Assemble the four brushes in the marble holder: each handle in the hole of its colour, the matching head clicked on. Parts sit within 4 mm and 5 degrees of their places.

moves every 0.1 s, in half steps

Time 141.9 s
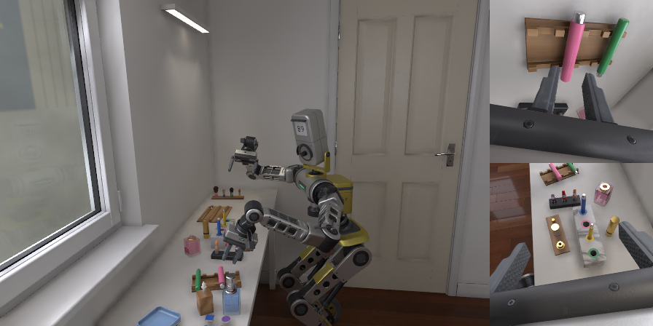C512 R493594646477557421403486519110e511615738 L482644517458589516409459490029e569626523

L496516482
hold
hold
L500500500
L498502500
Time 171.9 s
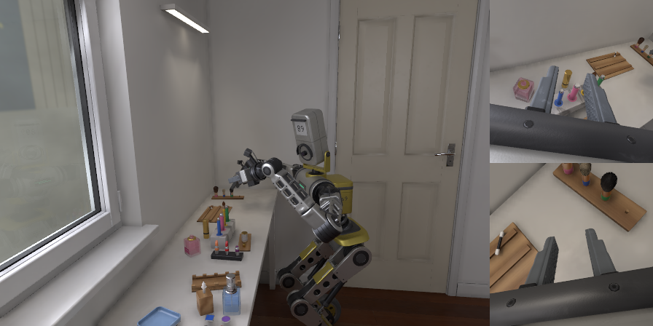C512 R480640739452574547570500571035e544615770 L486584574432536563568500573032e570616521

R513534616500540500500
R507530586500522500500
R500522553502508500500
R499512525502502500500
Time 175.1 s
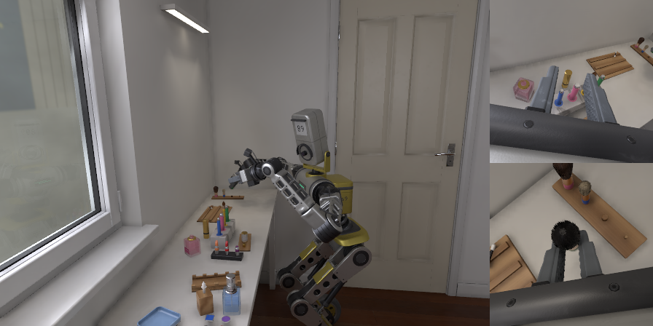C512 R474640742444574537554500584017e553614774 L486584574432536563568500573032e570616521

R508446378500430500500e487486496 Le500500498
R509452374498428500500
R513456373498428500500
R515460371500428500500
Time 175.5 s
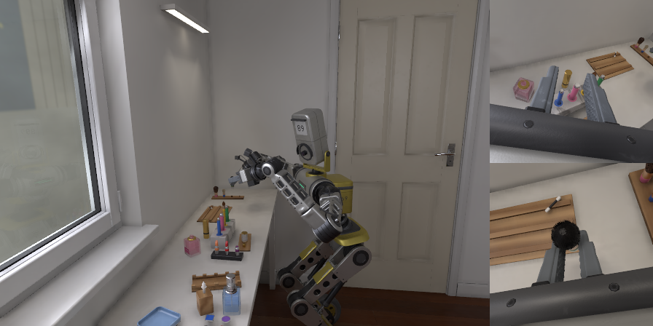C512 R477629716433574504505500600017e549612772 L486584574432536563568500573032e570616521

R514464369500430500500
R516470368498430498500e445492472 Le500500498
R518476368498430498500e443492469
R521478369500432500500e434492458
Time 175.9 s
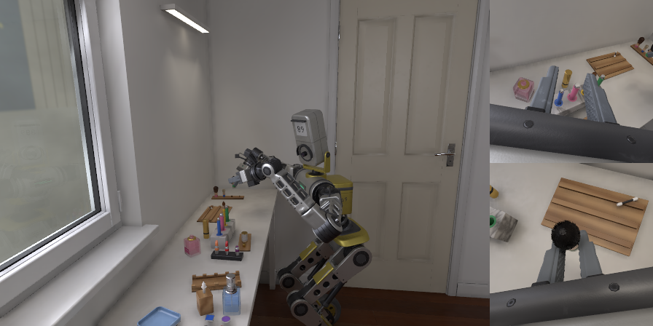C512 R481622688440574470455500589017e537611766 L486584574432536563568500573032e571616521

R519484370500442500500e426494448
R519492370498454500500e421496432
R517500370498472500500e421490422
R516504374e422486408
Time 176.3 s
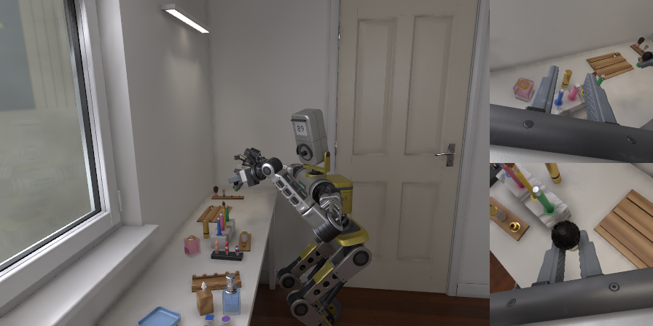C512 R485620660454574451428500569017e521609752 L486584574432536563568500573032e571615521

R513512381500498500500e431486402
R510520390
R506522419
R502520451
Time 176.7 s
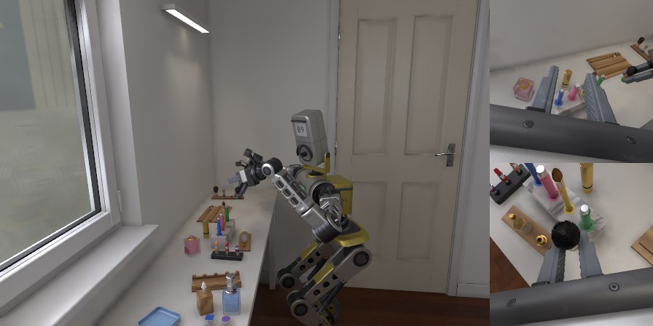C512 R487624638455575451427500568017e509607732 L486584574432536563568500573032e570616521

R500512480
hold
hold
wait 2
R498500500
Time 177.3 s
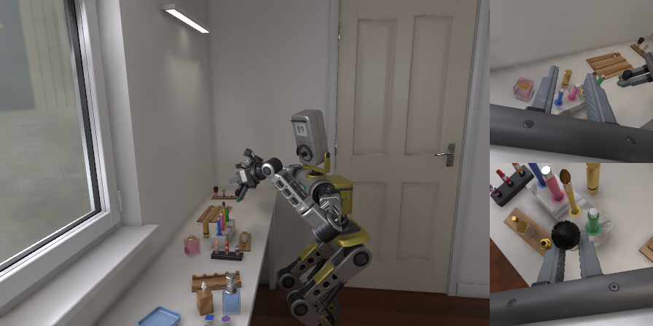C512 R487625635454574451427500568017e508608730 L486584574432536563568500573032e570616521

R498502502
hold
R500500500
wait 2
R485500499
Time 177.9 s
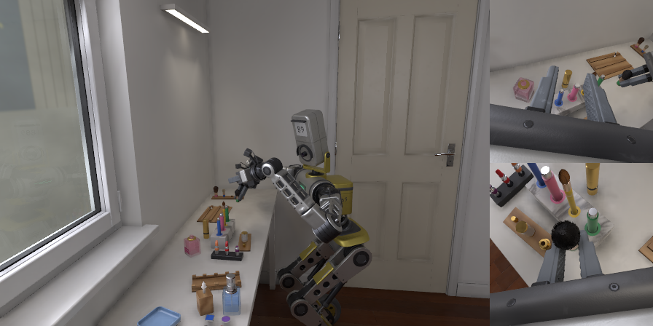C512 R487626635454574451427500568017e508608730 L486584574432536563568500573032e570616521

R469500496
R451502491
R445504491
R449512492
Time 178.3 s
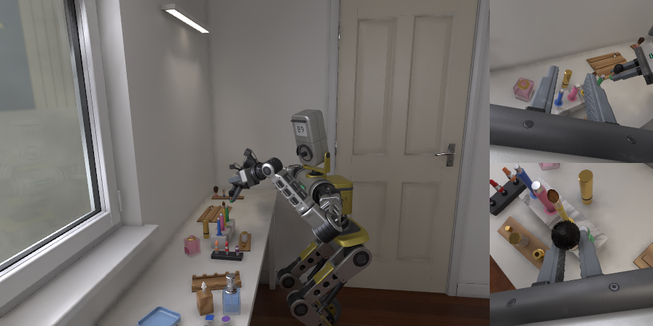C512 R478626634455575451427500568017e507609728 L486584574432536563568500573032e570616521

R462516495498500502500
R479518498
R494518499
R500516500
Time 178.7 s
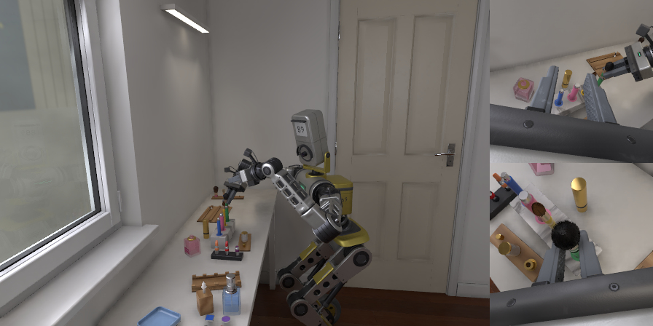C512 R473630633454574451427500568017e507612728 L486584574432536563568500573032e570616521

R500514500
R500512500
hold
hold
hold
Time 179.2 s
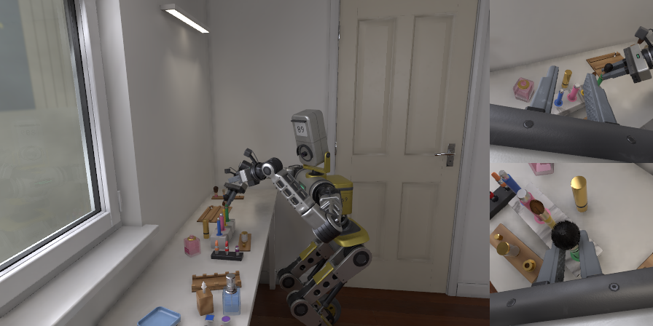C512 R473631633454573450427500568017e507613728 L486584574432536563568500573032e570616521

R500516502504500497500
R500526502503500495500
R500534502505500495500
R502540502507500493500
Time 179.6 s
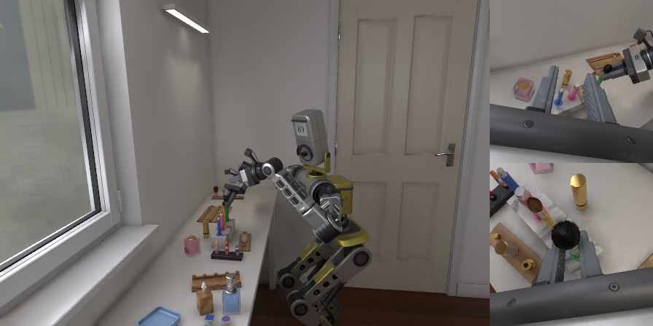C512 R473632633454574450427500568017e507613729 L487584574432536563568500573032e570616521

R502540502
R500540502507500493500
R500542502
R500540502
R500530502505500495500
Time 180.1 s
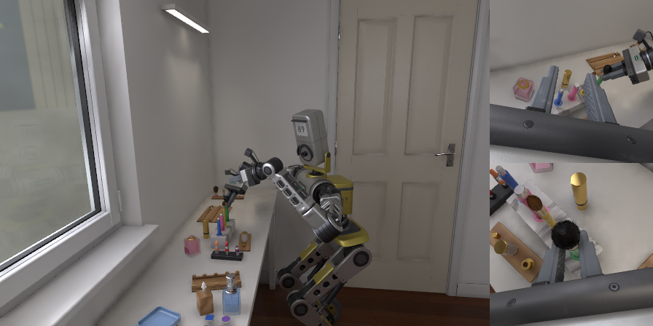C512 R473632633454573450427500568017e507614729 L487584574432536563568500573032e570616521

R498518500503500495500
R498512500
R498506500504500497500
R500506500
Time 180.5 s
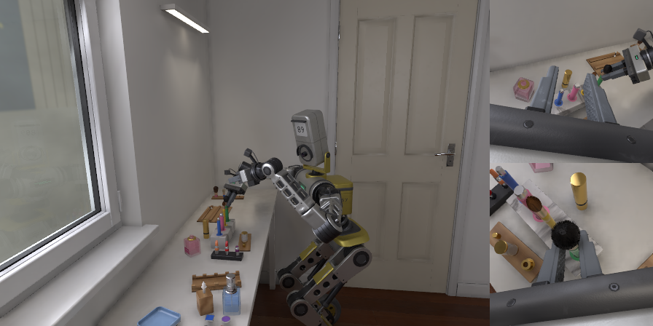C512 R473632633454574450426500568017e507614729 L486584574432536563568500573032e570616521

hold
hold
R500502500500500498518
R500500500
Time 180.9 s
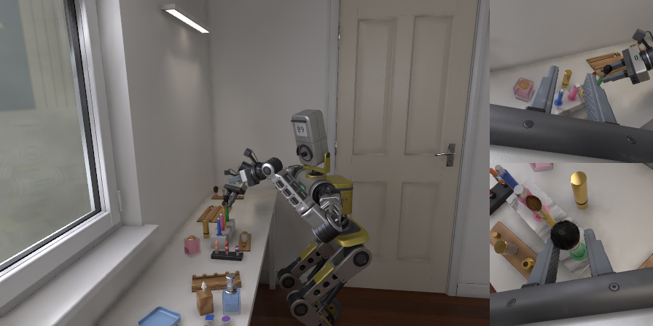C512 R473633633455574450426500568032e507614728 L486584574432536563568500573032e570616521

hold
hold
hold
R511490512
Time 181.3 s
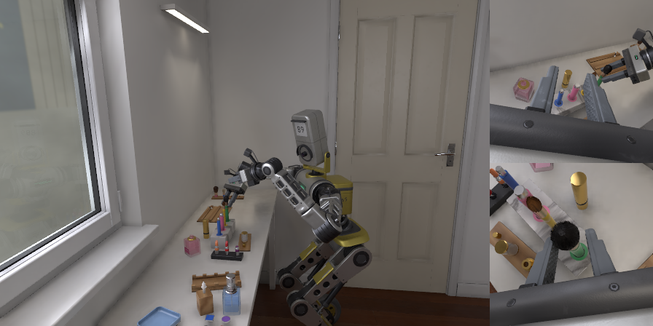C512 R473632633455574450426501568035e507614728 L486584574432536563568500573032e570616521

R519482525500502502500
R520482541
R515490556500504500494
R507498584500514498500e536494568
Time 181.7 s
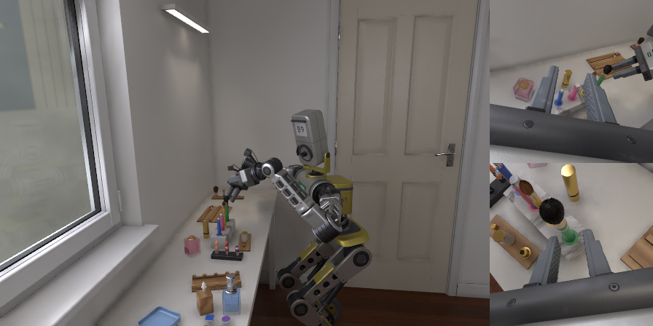C512 R477629643453574452429500570029e510612736 L486584574432536563568500573032e570616521

R501506608500526498500
R495512626502542500500
R492516632502554500500
R490514635500560500500
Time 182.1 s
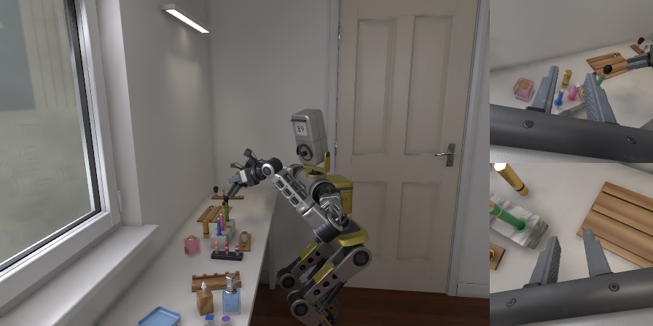C512 R476631670440574469455500589029e521613752 L486584574432536563568500573032e571616521

R490514635500562500500
R488516635502562500500
R491518637502562500500
R491518637500562500500
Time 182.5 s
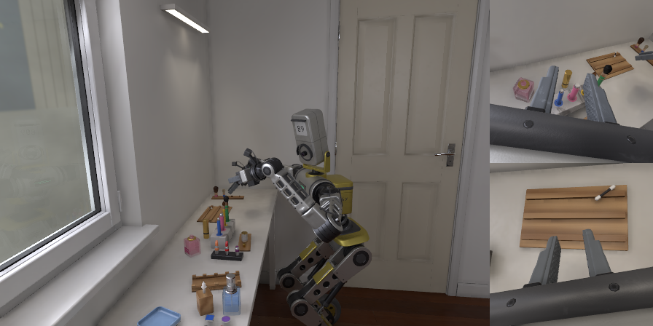C512 R473635699433574499499500600029e533614763 L486584574432536563568500573032e571616521

R493518636500560500500
R492520634500560498500e547498529
R492520634500562498500e543496522
R494520634502560500500
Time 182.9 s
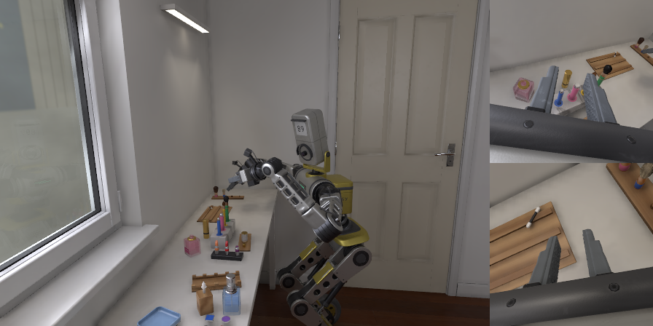C512 R472639728439574528542501591029e544614770 L486584574432536563568500573032e571616521

R494522632502556500500
R493526626502546500500
R493526616500532500500
R493524585500518500500
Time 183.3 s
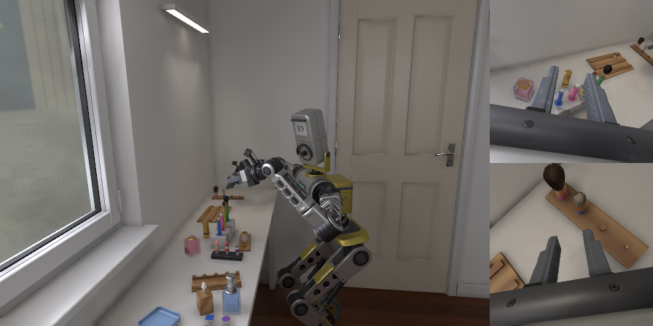C512 R470644753450575545567500574029e552614773 L486584574432536563568500573032e571615521

R492518553
R494510522
hold
hold
hold
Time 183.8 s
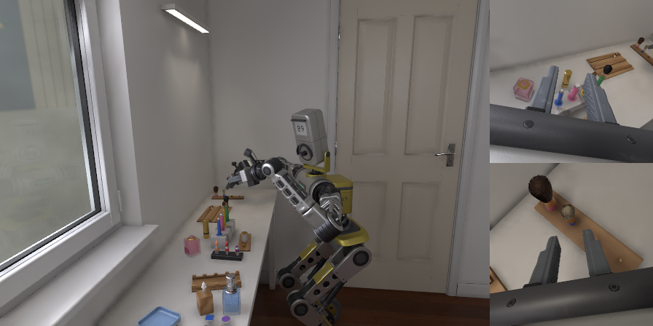C512 R469646758451574545568500573029e555614774 L486584574432536563568500573032e571615521

hold
hold
R500500498
hold
R500500498
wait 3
R493508506
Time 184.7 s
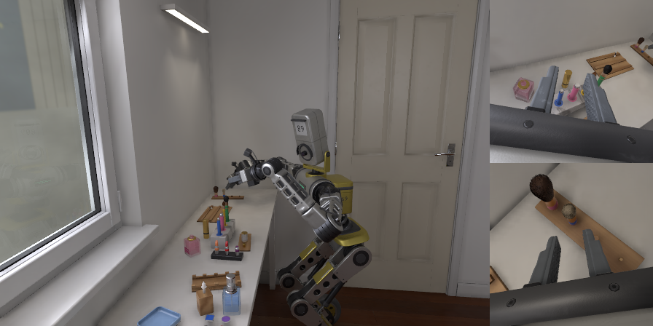C512 R469646757451574545568500573029e554614774 L486584574432536563568500573032e571615521

R486520513
R476536523
R467548531
R466550533
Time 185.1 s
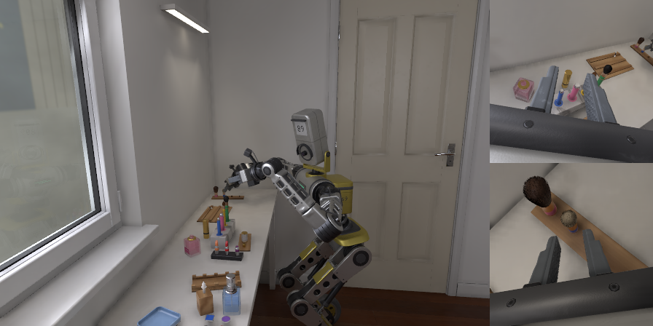C512 R464653762451574545568500573029e553615774 L486584574432536563568500573032e571615521

R471546528
R480532520
R488520513
R493508506
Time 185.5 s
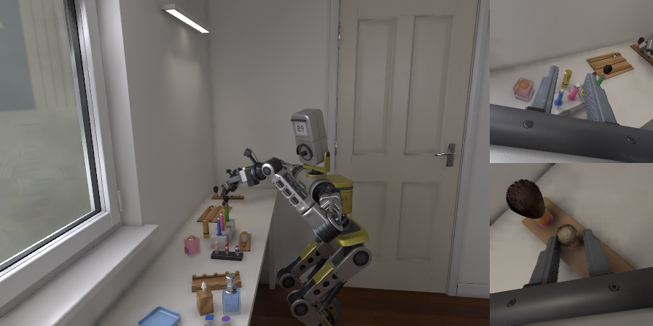C512 R460660767451574545568500573029e551617773 L486584574432536563568500573032e571615521

hold
hold
R502500500500500500471
hold
